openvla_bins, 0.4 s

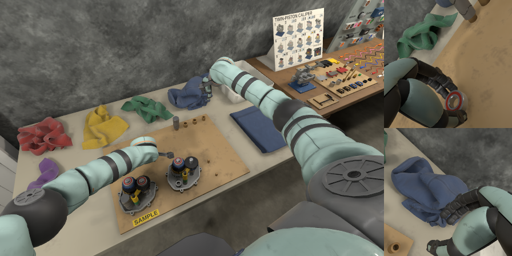R 65 -149 837, -1 66 75, -29 -72 63, 34, tips 13 16 104, 20 63 105, 6 63 105. L -156 111 760, -2 66 75, 23 74 -64, 25, tips 13 -20 104, 20 -58 106, 5 -58 105. Base. Camera 688, 1 -66 -75

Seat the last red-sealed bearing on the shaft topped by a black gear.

128 128 128 128 128 128 108 128 128 128 128 128 128 128 128 128 172 109 82 127 129 130 34 128 128 128 128 128 128 128 128 128 128 128 128
